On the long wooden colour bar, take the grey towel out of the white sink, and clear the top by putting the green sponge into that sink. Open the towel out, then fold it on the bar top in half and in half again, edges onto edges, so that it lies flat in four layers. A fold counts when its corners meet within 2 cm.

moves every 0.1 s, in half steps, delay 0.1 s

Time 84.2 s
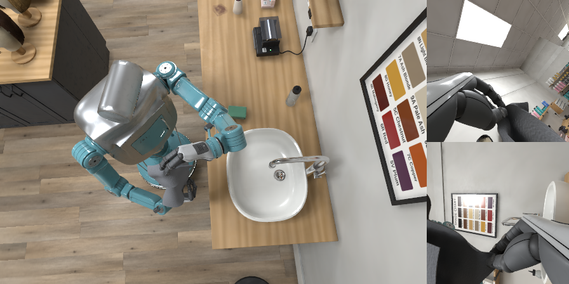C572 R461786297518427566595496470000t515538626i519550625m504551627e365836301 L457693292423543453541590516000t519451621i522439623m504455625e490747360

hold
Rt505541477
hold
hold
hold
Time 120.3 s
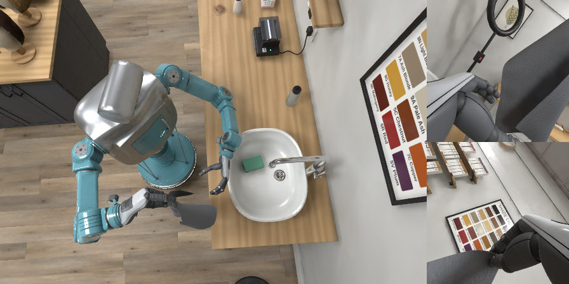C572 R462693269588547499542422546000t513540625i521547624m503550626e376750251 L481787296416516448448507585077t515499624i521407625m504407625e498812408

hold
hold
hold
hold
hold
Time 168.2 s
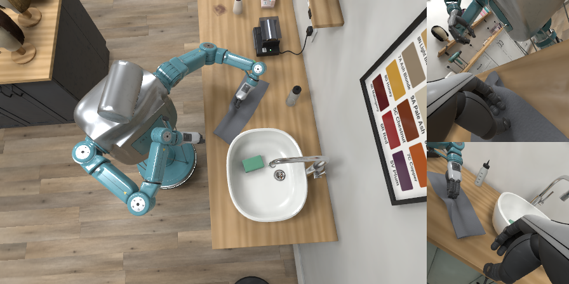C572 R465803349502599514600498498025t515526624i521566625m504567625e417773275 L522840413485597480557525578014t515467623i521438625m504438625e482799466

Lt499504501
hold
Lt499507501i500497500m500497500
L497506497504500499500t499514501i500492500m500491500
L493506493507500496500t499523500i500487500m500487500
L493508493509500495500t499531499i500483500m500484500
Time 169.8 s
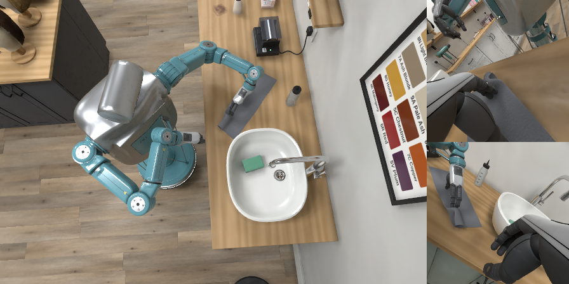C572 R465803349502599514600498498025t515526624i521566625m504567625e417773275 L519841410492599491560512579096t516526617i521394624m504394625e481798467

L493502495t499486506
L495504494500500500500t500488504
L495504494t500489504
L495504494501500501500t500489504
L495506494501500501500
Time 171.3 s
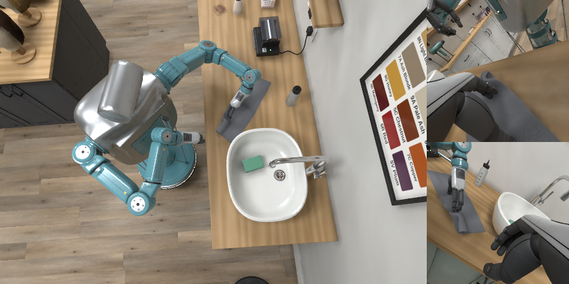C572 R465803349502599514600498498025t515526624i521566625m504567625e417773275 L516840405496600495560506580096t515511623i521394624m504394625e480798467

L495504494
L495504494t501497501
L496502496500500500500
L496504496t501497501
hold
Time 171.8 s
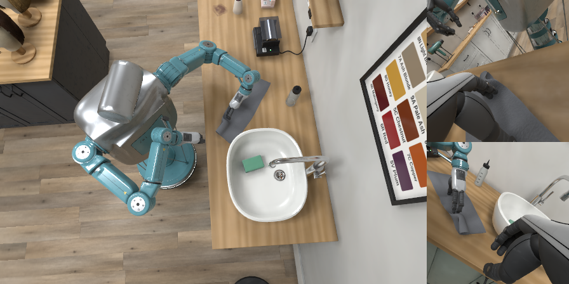C572 R465803349502599514600498498025t515526624i521566625m504567625e417773275 L515840404497600496560506580096t515512623i521394624m504394625e480798467

hold
hold
L495496497506498497500t500493502i500509501m500505500
L491490492512498492500t500488501i500515501m500511500
L491488490512498492500t499489501i500514501m500512500
L492492491509498492500t499489500i500512500m500512500
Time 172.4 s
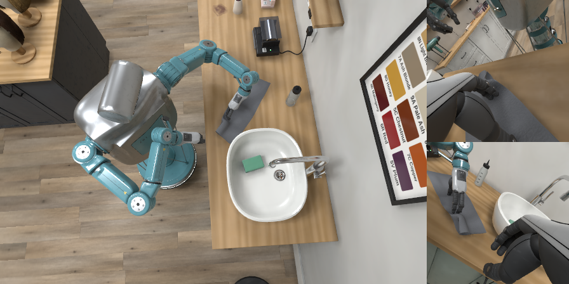C572 R465803349502599514600498498025t515526624i521566625m504567625e417773275 L514840403500600500560500580089t516506625i521404625m504399625e481797468

L495498494506498495500t500490500i500512500m500512500
L496500496t500490500i500511500m500512500
L496500496t500490500i500511500m500512500
L495500494500498500500t500491500i500512500m500512500
L495500494t500491500i500513500m500512500
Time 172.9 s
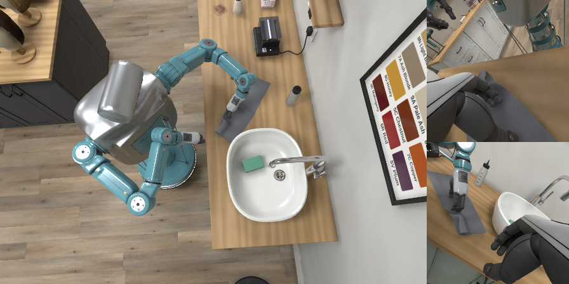C572 R465803349502599514600498498025t515526624i521566625m504567625e417773275 L513839402503600505558494581054t515489625i521422626m504418626e481796468

L496500496501498499500t500491500i500506500m500512500
L496500496501498499500t500490500i500505500m500505500
L496500496t500490500m500505500
L495500494500498500500t501487497i500511497m500506498
L495500494501498499500t500498500i500501500m500503500
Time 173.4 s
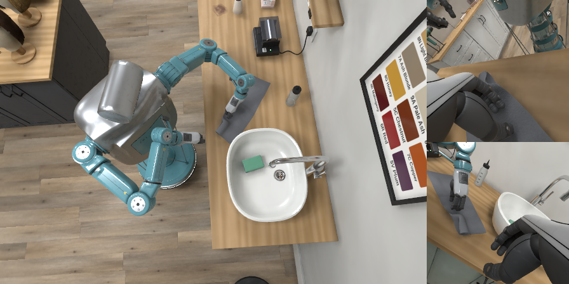C572 R465803349502599514600498498025t515526624i521566625m504567625e417773275 L512839401504600506557493582027t515475625i521435626m504432626e481796468

L496500496501498499500t500499500
L496500496501498499500t499502501
L496500496501498499500
L495500494
L496500493503498500500
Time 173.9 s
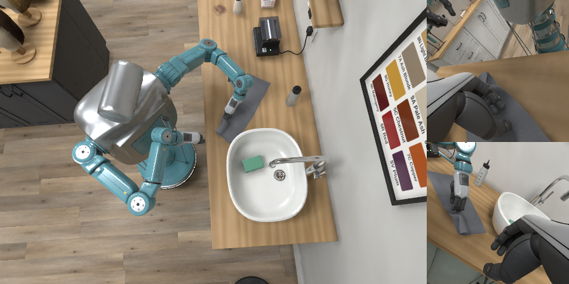C572 R465803349502599514600498498025t515526624i521566625m504567625e417773275 L511839399505600508555491583021t515471625i521436626m504435626e481796468

L497500494
L496500496499498501500
L496502496496498501500
L496502496494498503500
L497502497493498504500
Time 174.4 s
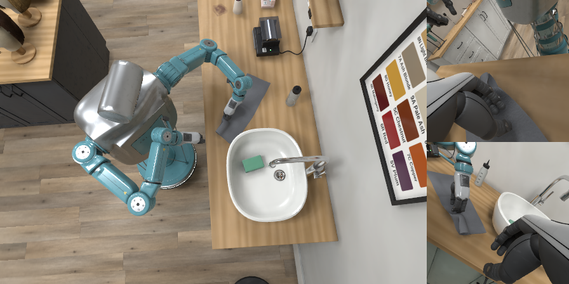C572 R465803349502599514600498498025t515526624i521566625m504567625e417773275 L509839398504600508554491584021t515471625i521436626m504435626e481796468

L497502497491498505500
L497502497491498505500
L499502496491498505500
L499504496490498506500
L500504497485498510500
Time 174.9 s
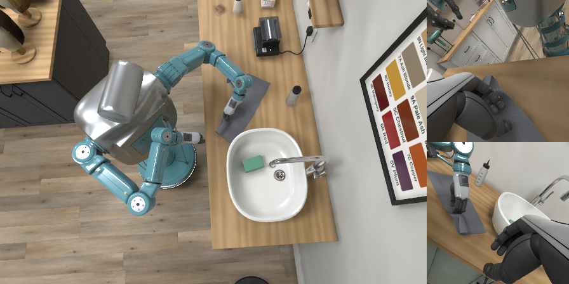C572 R465803349502599514600498498025t515526624i521566625m504567625e417773275 L509839396500600500552500585021t515471625i521436626m504435626e479799468

L503506500481500512500
L504506502479500513500
L504506502481500512500
L503508500488500508500
hold
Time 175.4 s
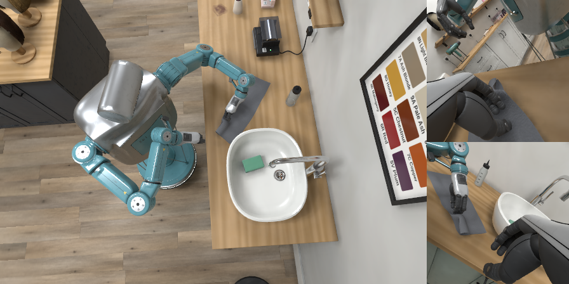C572 R465803349502599514600498498025t515526624i521566625m504567625e417773275 L509840396490598484551519584020t515471624i521436626m504435626e476804466

L500508500499500501500t500501500
hold
hold
L496508496504500499500t500505501i500497500m500498500
L495508491506500497500t500512501i500492500m500492500
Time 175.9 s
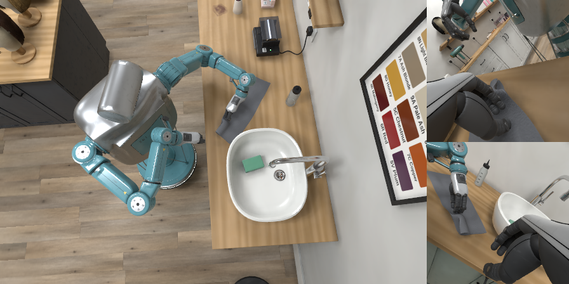C572 R465803349502599514600498498025t515526624i521566625m504567625e417773275 L509840396489598481550522584019t515469624i521436626m504435626e475805466

L495508491507500496500t500520501i500487500m500487500
L496508493506500497500t500526499i500484500m500484500
L496508496506500497500t500533498i500482500m500483500
L497510497506500497500t501538496i500481500m500482500
L497510497t502538494i500482500m500482500
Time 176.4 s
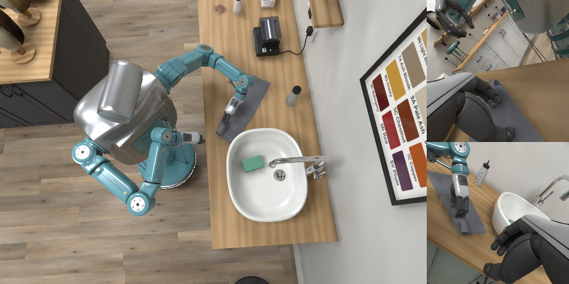C572 R465803349502599514600498498025t515526624i521566625m504567625e417773275 L508840394492599486551516585054t515487624i521417626m504417626e476804466

L497512497503500500500t503536490i500483498m500482499
L496510496503500500500t503524490m500487499
L496506496t502513492m500494499
L496502493501500499500t500505496m500498500
L496500493t498488506
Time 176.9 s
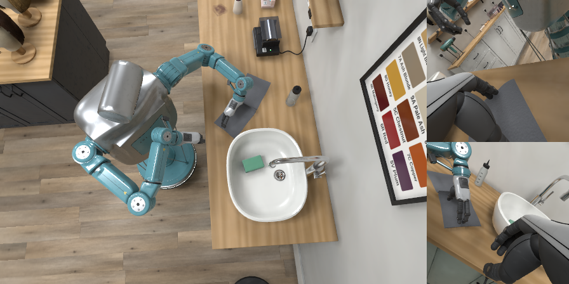C572 R465803349502599514600498498025t515526624i521566625m504567625e417773275 L507841393493599490551512585096t517532614i521396625m504394625e477803466

L497500494501500499500t498481510
L497500494t501483508
L495502494501500499500t499487505
L495504494t499488504
L495504494501500501500t499489504
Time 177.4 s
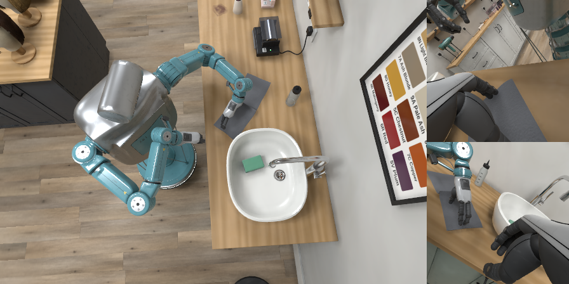C572 R465803349502599514600498498025t515526624i521566625m504567625e417773275 L506840391495600492551509585096t516518621i521396625m504393625e478803466

L496504493501500501500t500490503
L496504493t500491503
L495504494500502500500t500491502
L495506494
L495506494
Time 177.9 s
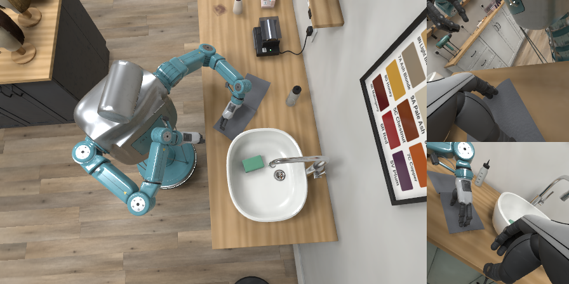C572 R465803349502599514600498498025t515526624i521566625m504567625e417773275 L505840390496600494552507585096t515512623i521396625m504393625e479802465

L495504494499500501500
L496504493t501495501
L496504493t501496501
L496504493500500500500
L495504494t501496501
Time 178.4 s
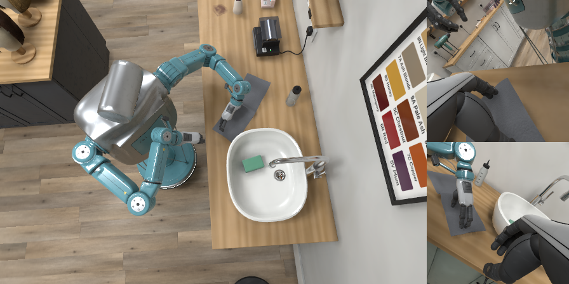C572 R465803349502599514600498498025t515526624i521566625m504567625e417773275 L505840388496600495552506585096t515510623i521396625m504393625e479802465

L495504494
L496504496e501498501
L496504496t501496501
L497504497
Lt502497500
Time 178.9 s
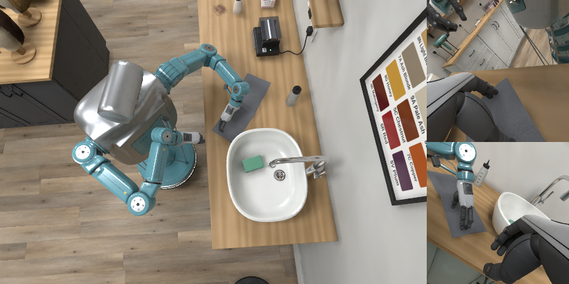C572 R465803349502599514600498498025t515526624i521566625m504567625e417773275 L504841387497600495552505585096t515510623i521396625m504393625e480802465

Lt501498500
Lt501498500
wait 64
Lt500498500
hold
Lt500497500
Lt500497501
Lt500498501
hold
hold
hold
hold
hold
Lt501499500
hold
hold
Lt501498500
hold
hold
hold
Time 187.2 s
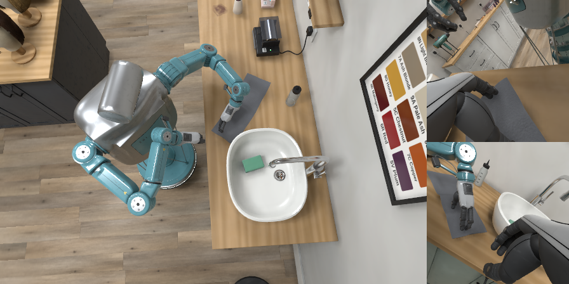C572 R465803349502599514600498498025t515526624i521566625m504567625e417773275 L504841387497600495552506585096t516508622i521396625m504393625e480802465

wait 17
Lt500498501
hold
hold
hold
hold
hold
Lt501499500
hold
hold
Lt501498500
hold
hold
hold
hold
hold
hold
hold
hold
hold
hold
L500500500t500498501i500501500m500501500
L501486501500500500500t499488503i500506501m500507500
L507472507t499489502i500511500m500512500
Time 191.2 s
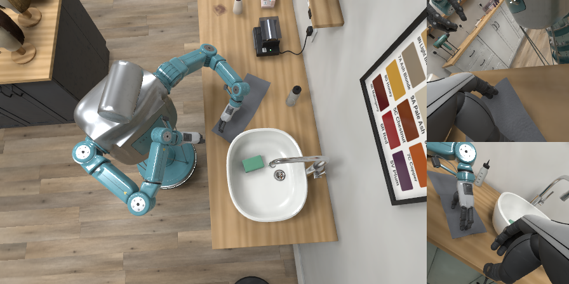C572 R465803349502599514600498498025t515526624i521566625m504567625e417773275 L504841387497600495552506585096t516508622i521397625m504393625e480802465

L516460515501500499500m500512500
L528460526503500500500i500505498m500505500
L547474538503500500500i500500499m500505500
L564490550503502497500t500495500i500503500m500503500
L569498556503502497500t501480500i500513501m500508500
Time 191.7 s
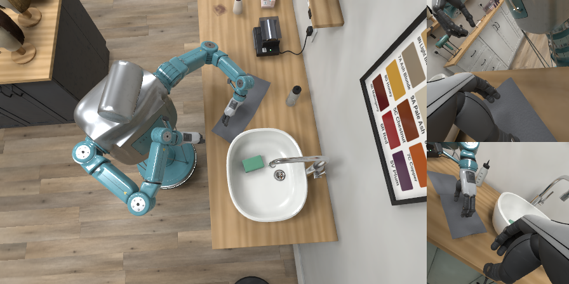C572 R465803349502599514600498498025t515526624i521566625m504567625e417773275 L508832391497600496552504585074t515497625i521409625m504406625e483797466

L568502555504500499500t500498500i500503500m500501500
L558510547t500507500i500496500
L545518538503500497500
L527530524
L512536513
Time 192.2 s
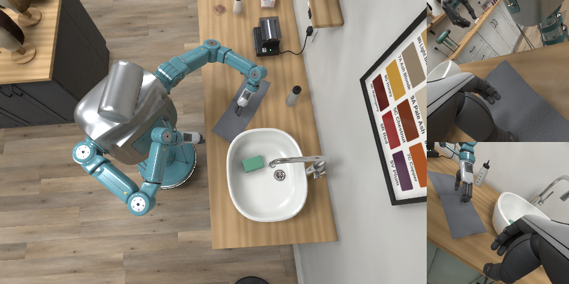C572 R465803349502599514600498498025t515526624i521566625m504567625e417773275 L526834406498600499553502585070t515495625i521410626m504409625e486794465

L505536506
L501530501
L500518500
hold
hold
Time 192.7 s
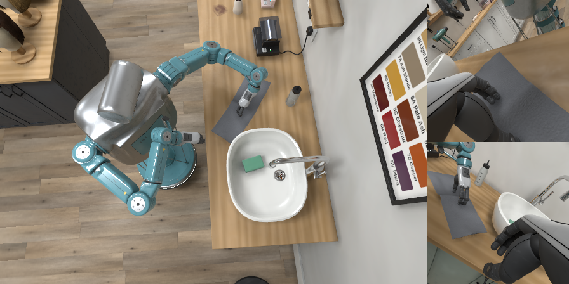C572 R465803349502599514600498498025t515526624i521566625m504567625e417773275 L528841407499600499553501585073t515498625i521409626m504409625e486796465

hold
L500516503
L501522501
Lt500499500i501500500m499500501
L500524503t500498499
hold
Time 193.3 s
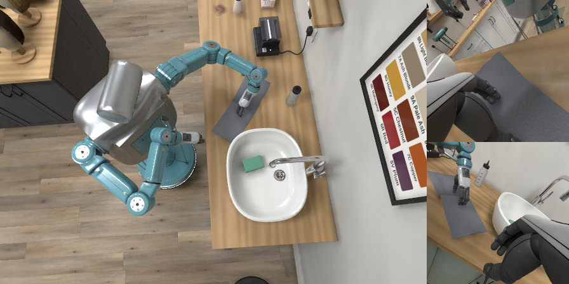C572 R465803349502599514600498498025t515526624i521566625m504567625e417773275 L528841407500600499553501585073t515498625i521410626m505410625e486796464

Li500500499
Lt499498500
Lt499498500
L500522500
Li500500501
Lt499497501
Lm499500502
hold
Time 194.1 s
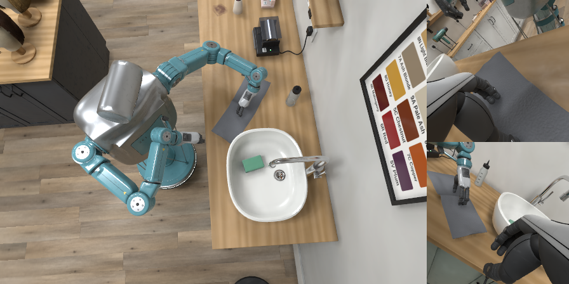C572 R465803349502599514600498498025t515526624i521566625m504567625e417773275 L528841407500600498553502585074t515498624i521410625m504410625e486796464

L500522503
Lt499496501m498499502
L501520501
hold
Lt499496500
Lm499498501
hold
Lt499496500
L500520500
hold
hold
L500518500
Lt499495500
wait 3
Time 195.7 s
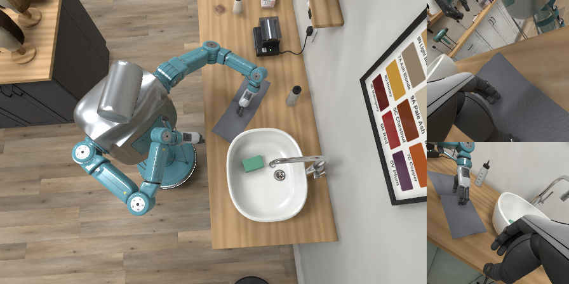C572 R465803349502599514600498498025t515526624i521566625m504567625e417773275 L528841407500600498553502585072t515497624i521409626m504409625e486796465

hold
hold
hold
hold
L500516500t500497501
hold
L500514500
Lm498498500
hold
Lt500497500
hold
Lm500499501
Lt500498500
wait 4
L499512501
hold
L499510501m500500501
hold
Lt500499500
hold
Lm501500501
hold
hold
hold
L499508501
hold
hold
hold
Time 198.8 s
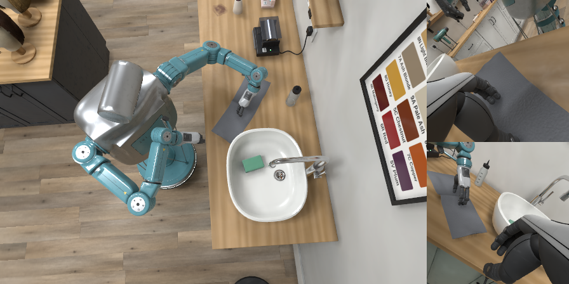C572 R465803349502599514600498498025t515526624i521566625m504567625e417773275 L528841407499600498552502585072t515497624i521409626m504409626e486796465

hold
hold
hold
L499506501t501500500
hold
hold
hold
Lm500500499
hold
hold
hold
hold
Lm500501501
L499504501t500501500
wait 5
L499500501t500503500i500497500m501498500
L499498501t500504500m501497500
Lt500503500i500498500
L500498500t500501500m500498500
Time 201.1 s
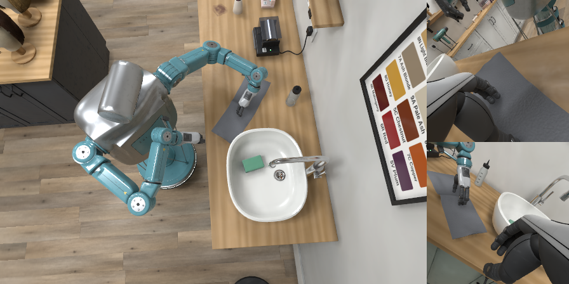C572 R465803349502599514600498498025t515526624i521566625m504567625e417773275 L528841407499600499553501585077t515499624i521407626m505408625e486796465

Lt500499500
Lm499500500
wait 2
L500508500
L500514500
L500512500
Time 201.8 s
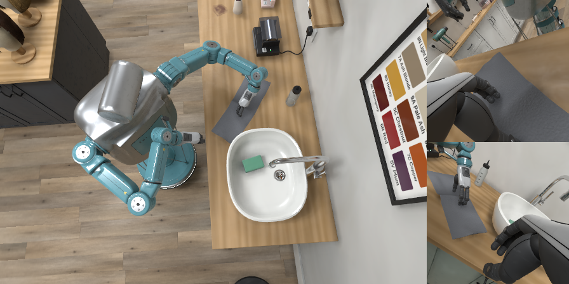C572 R465803349502599514600498498025t515526624i521566625m504567625e417773275 L528841407499600499553501585078t515500624i521407626m504406625e486796465

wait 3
Lt500494501i500504500m500506501
L501512501t500494500
hold
Li500504500m500505500
Lt500494500i500504500m500505500
Lt500493500i500504500m500505500
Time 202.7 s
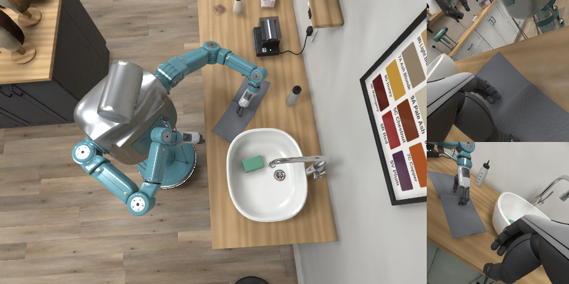C572 R465803349502599514600498498025t515526624i521566625m504567625e417773275 L528841407499600499553501585073t515498624i521411626m504409625e486796464

Li500505500m500505501
Lt500493501m500505501
Lt500493500i500505500m500505500
Li500505500m500505500
Lt500494500i500505500m500505500
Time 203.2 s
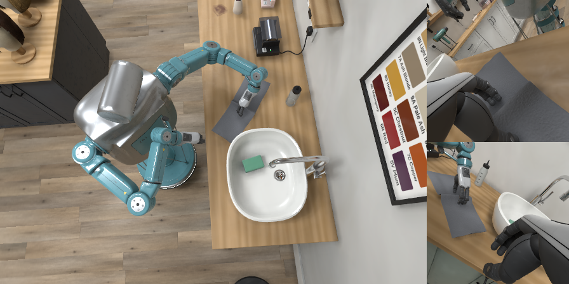C572 R465803349502599514600498498025t515526624i521566625m504567625e417773275 L528841407500600499553501585064t515494624i521415625m504414625e486796464

Lt500494500i500505500m500505500
Lt500493500i500505500m500505500
Li500505500m500505500
Li500505500m500505500
Lt500494500i500505500m500505500
Li500505500m500505500
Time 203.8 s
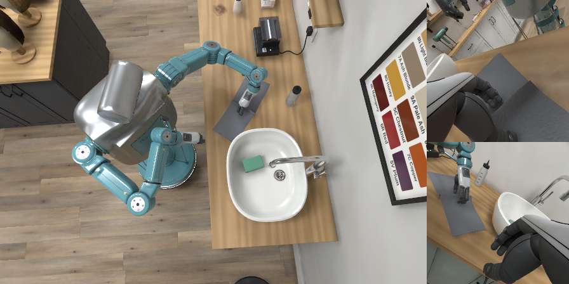C572 R465803349502599514600498498025t515526624i521566625m504567625e417773275 L528841407499600499553501585054t515489624i521420625m504420625e486796464

Li500505500m500505500
Lt500495500i500505500m500505500
Lt501494500i500505500m500505500
Li500505500m500505500
Li500505500m500505500
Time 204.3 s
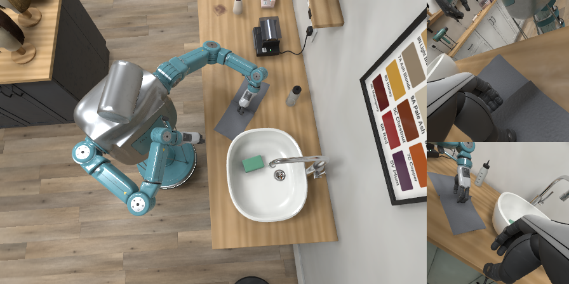C572 R465803349502599514600498498025t515526624i521566625m504567625e417773275 L528841407499600499553501585046t515486624i521425625m504426625e486796464

Lt500495500i500505500m500505500
Lt500495500i500505500m500505500
Lt500495500i500505500m500505500
Lt500495500i500505500m500505500
Lt500495500i500505500m500505500
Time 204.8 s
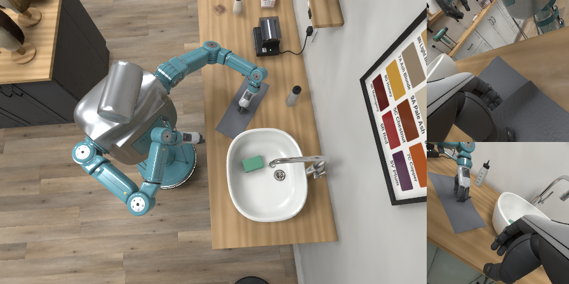C572 R465803349502599514600498498025t515526624i521566625m504567625e417773275 L528841407499600499553501585037t515483624i521430625m504433625e486796464

Lt501495500i500505500m500505500
Lt501495500i500505500m500505500
Lt501494500i500505500m500505500
Li500505500m500505500
Lt500494500i500505500m500505500
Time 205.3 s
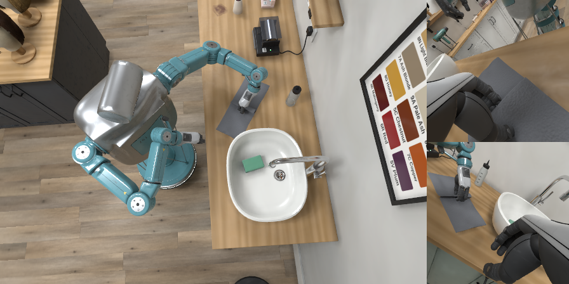C572 R465803349502599514600498498025t515526624i521566625m504567625e417773275 L528841407499600499553501585027t515480624i521437625m504439626e486796464

Lt500493500i500506500m500506500
Lt500493500i500506500m500503500
Lt500492499i500501499m500500499
Lt500492499m500500499
Lt500492499
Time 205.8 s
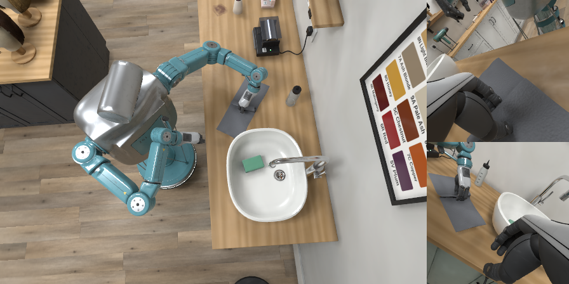C572 R465803349502599514600498498025t515526624i521566625m504567625e417773275 L528841407499600498553502585019t515475625i521439626m504442626e486796464

Lt501491498i500508498m500503499
Lt502477493i499517495m500508497
Lt504466486i499525490m500512495
Lt504468485i499524489m501512494
L499510501
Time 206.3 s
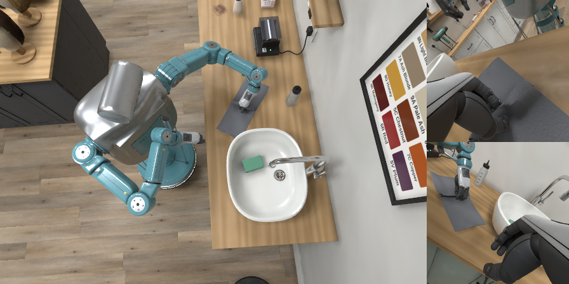C572 R465803349502599514600498498025t515526624i521566625m504567625e417773275 L528841407499600499553501585003t515464622i519447623m504446624e486796464

hold
Lt504470486i500520491m500510496
Lt504470485i500521490
Lt504469485m500511495
Li499522489m500512494
Lt504468484
Li499522489
